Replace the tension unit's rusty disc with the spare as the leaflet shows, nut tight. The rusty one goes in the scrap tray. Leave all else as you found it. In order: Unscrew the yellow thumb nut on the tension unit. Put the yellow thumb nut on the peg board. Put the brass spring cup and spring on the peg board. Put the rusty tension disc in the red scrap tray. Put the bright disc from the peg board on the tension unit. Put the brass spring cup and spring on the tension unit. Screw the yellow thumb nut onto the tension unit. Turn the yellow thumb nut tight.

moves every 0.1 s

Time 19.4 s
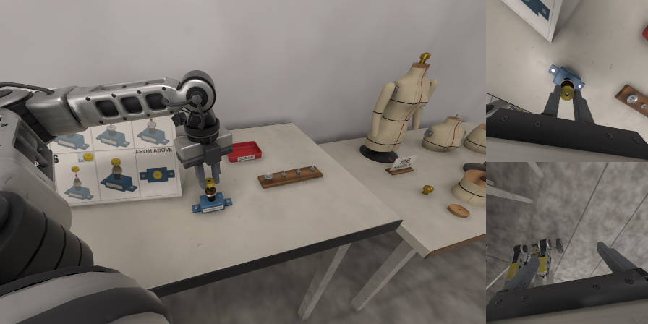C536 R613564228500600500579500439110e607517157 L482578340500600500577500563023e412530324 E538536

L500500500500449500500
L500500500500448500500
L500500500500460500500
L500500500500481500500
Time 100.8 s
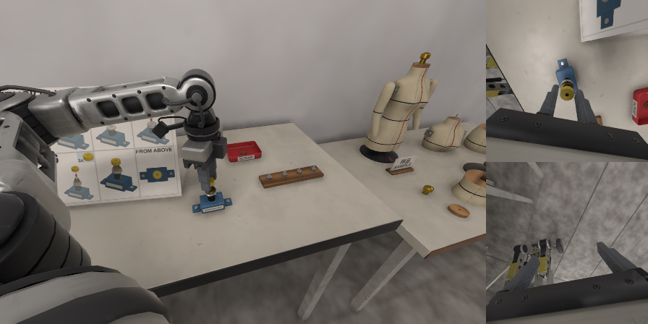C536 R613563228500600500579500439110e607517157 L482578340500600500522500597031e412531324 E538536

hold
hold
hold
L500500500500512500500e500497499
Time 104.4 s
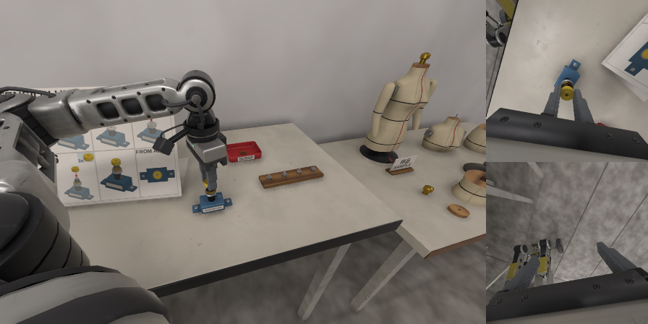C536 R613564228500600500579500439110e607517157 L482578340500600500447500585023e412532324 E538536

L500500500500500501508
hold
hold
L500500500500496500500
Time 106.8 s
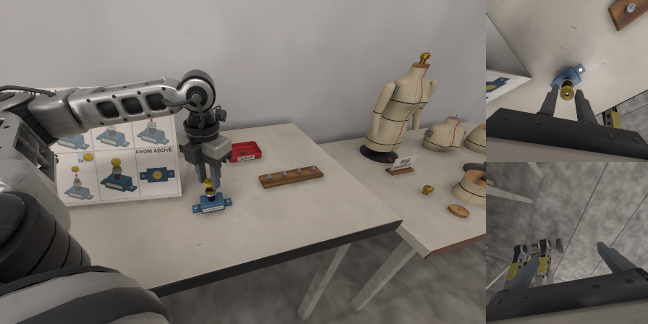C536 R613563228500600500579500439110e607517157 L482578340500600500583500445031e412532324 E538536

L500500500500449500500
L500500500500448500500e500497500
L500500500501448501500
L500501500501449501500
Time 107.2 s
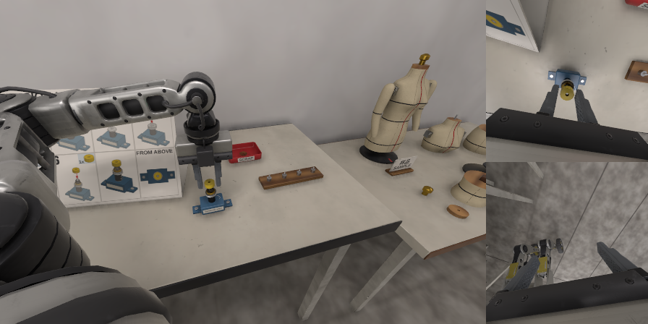C536 R613564228500600500579500439110e607518157 L481579340500600500598500520031e412532324 E538536

L501501500500449500500
L500500500500449499500
L500500500500449500500
L500499500500452500500
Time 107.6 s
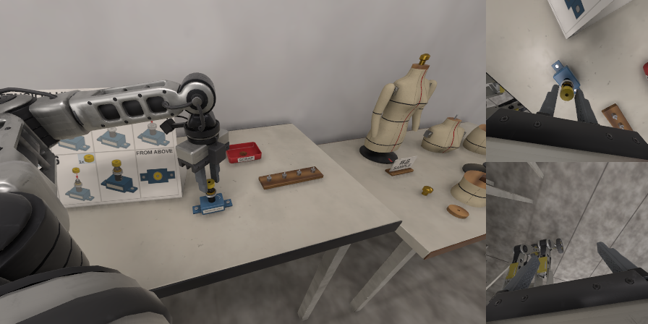C536 R613564228500600500579500439110e607518157 L482579340500600500547500588031e412532324 E538536

L500499500500470500500
L500500500500489500500
hold
L500501500500501500468
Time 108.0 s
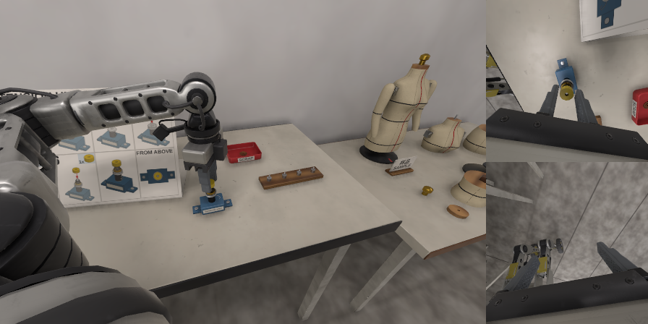C536 R613564228500600500579500439110e607518157 L482579340500600500522500598031e412532324 E538536

hold
hold
hold
L500500500500503500500
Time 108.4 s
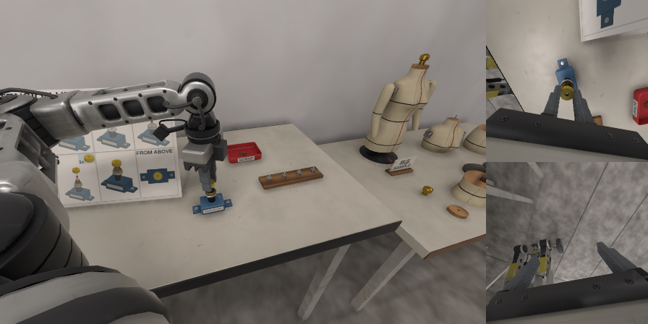C536 R613564228500600500579500439110e607518157 L482579340500600500523500597023e412532324 E538536

L500500500500521500500
L500500500500541500500
L500500500500550500500
Re499500500 L500500500500552500500e500497500
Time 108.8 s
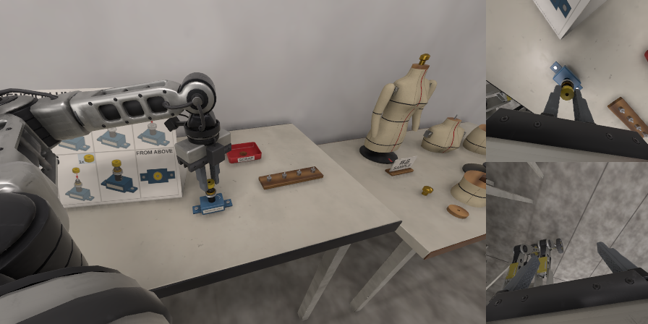C536 R613564228500600500579500439110e607518157 L482579340500600500575500567023e412533324 E538536

L500500501500552500500
L500500501500551500500
L500500501499551500500
L500500501499552500500
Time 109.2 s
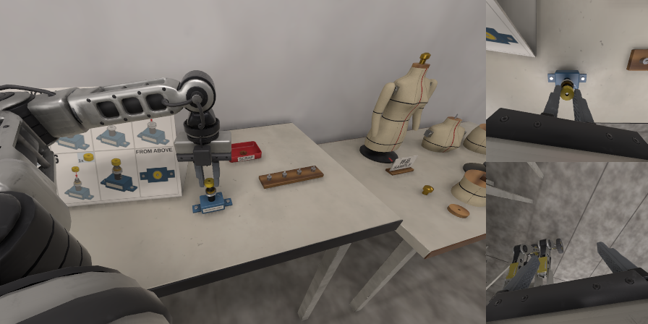C536 R613563228500600500579500439110e607517157 L482578340500600500600500494023e412531324 E538536

L500500501500552500500
L500500501500551500500
L500500501500551500500
L500500501500552500500
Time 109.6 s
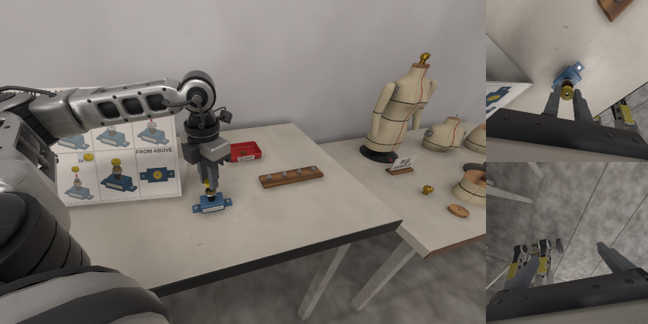C536 R613564228500600500579500439110e607517157 L482578340500600500574500432023e412532324 E538536

L500500500500552500500
Re500500501 L500500500500551500500e500497500
L500500500499551500500
L500500500499552500500
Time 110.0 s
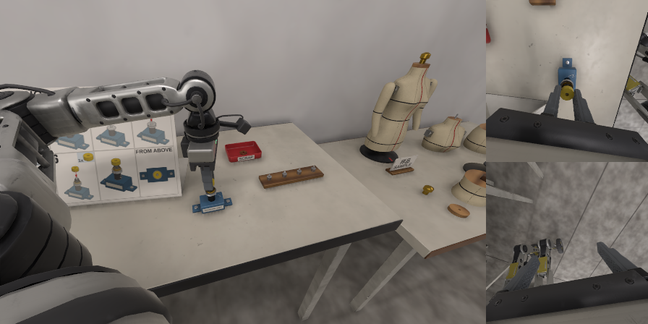C536 R613563228500600500579500439110e607517157 L481578340500600500494500400023e412531324 E538536

L500500500499552500500
L500500500499551500500
L500500500499551500500
L500500500499552500500
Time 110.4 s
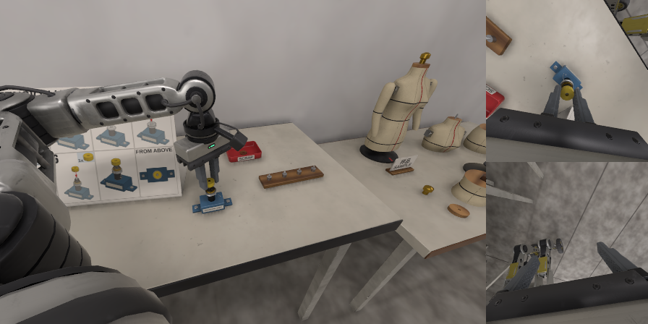C536 R613563228500600500579500439110e607517157 L482578340500600501425501433023e412531324 E538536

L500500500499552501500
L500500500499551501500
L500500500499551501500
L500500500499552501500e501498500
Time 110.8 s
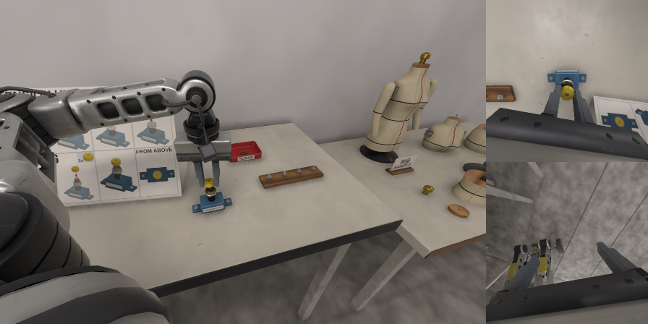C536 R613563228500600500579500439110e607517157 L482578340500600500400500506023e412532324 E538536

L500500500499552501500
L500500500499551500500
L500500500500551500500
L500500500500548500500
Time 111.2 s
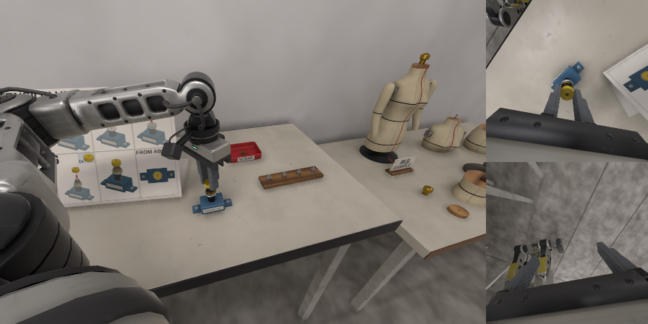C536 R613564228500600500579500439110e607518157 L482579340500600500426500568023e412532324 E538536

L500500500500530500500
L500500500500511500500
hold
hold
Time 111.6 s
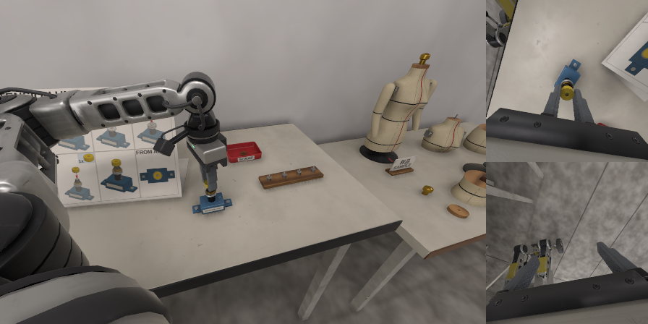C536 R613564228500600500579500439110e607518157 L482579340500600500447500585023e412532324 E538536

L500500500500499500510
L500500500500499500508
hold
hold
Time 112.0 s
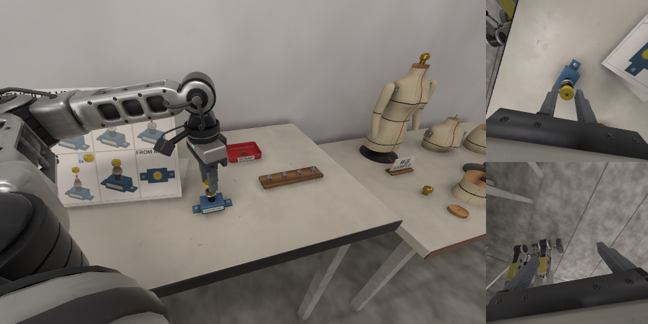C536 R613564228500600500579500439110e607518157 L482579340500600500447500585031e412532324 E538536

L500500500500497500500
L500500500500479500500
L500500500500459500500
L500500500500450500500
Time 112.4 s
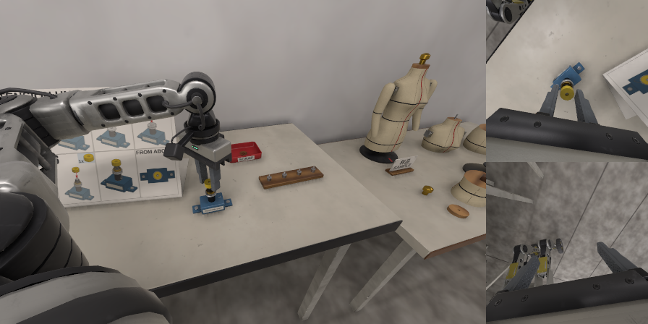C536 R613564228500600500579500439110e607518157 L482579340500600500417500556031e412532324 E538536

Re499500500 L500500500500448500500e500497500
L500500500500448500500
L500499500501449500500
L500500500500449500500
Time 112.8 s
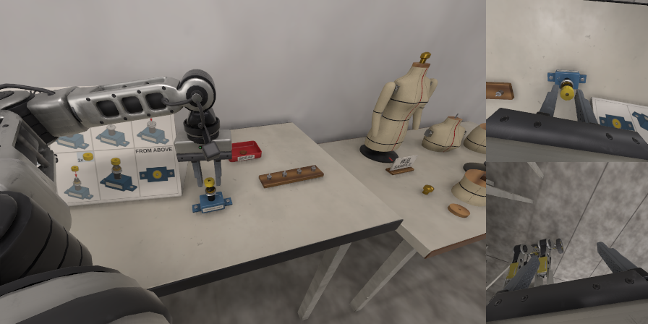C536 R611567226500600500579500439110e605520154 L478581337500600500401500490031e409535321 E538536

L500501500500448500500
L500500500500448500500
L500500500501449500500
L500500500501449500500
